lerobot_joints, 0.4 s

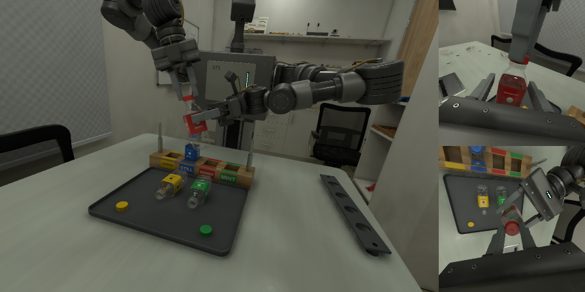R joints 117 12 -93 85 -73 30 156, 537 -3 314, 0 34 -94, -28 90 33, 30. L joints 93 36 -109 130 3 -47 -101, 543 14 253, 68 -69 -25, -73 -64 -23, 70. Torso joints 641. Base. Camera 1042 237 370, -91 -25 -33, -30 95 9
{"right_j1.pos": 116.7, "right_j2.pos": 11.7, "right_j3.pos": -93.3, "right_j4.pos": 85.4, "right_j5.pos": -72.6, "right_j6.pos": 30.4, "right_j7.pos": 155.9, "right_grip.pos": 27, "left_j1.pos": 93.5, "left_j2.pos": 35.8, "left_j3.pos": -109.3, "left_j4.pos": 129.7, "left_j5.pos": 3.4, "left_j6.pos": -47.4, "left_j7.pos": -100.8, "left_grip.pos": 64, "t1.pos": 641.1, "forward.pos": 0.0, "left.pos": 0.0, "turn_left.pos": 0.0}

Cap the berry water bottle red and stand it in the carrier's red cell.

{"right_j1.pos": 116.0, "right_j2.pos": 13.5, "right_j3.pos": -93.4, "right_j4.pos": 87.1, "right_j5.pos": -72.5, "right_j6.pos": 29.7, "right_j7.pos": 155.5, "right_grip.pos": 0, "left_j1.pos": 93.9, "left_j2.pos": 37.8, "left_j3.pos": -109.3, "left_j4.pos": 132.5, "left_j5.pos": 3.1, "left_j6.pos": -48.3, "left_j7.pos": -101.1, "left_grip.pos": 64, "t1.pos": 641.1, "forward.pos": -0.1, "left.pos": 0.0, "turn_left.pos": 0.0}
